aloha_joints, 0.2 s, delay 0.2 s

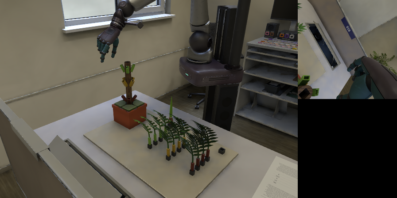R joints -39 17 -42 105 -125 -38 87, 550 87 369, 20 -16 -97, 62 78 0, 45, tips 15 5 125, 15 87 125, 6 43 74, -10 40 66, -22 39 59. Torso joints 724. Base. Camera 575 1139 673, -18 -88 -45, -98 21 -1
[-0.679, 0.296, -0.739, 1.839, -2.176, -0.671, 1.515, 0.47, 0.015, 0.005, 0.125, 0.015, 0.087, 0.125, 0.006, 0.043, 0.074, -0.010, 0.040, 0.066, -0.022, 0.039, 0.059, 0.724, 0.000, 0.000, 0.000]

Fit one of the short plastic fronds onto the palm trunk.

[-0.576, 0.290, -0.570, 2.048, -1.592, -0.663, 1.214, 0.20, 0.015, 0.022, 0.125, 0.015, 0.067, 0.125, 0.007, 0.043, 0.075, -0.010, 0.040, 0.066, -0.021, 0.039, 0.059, 0.724, 0.000, 0.000, 0.000]
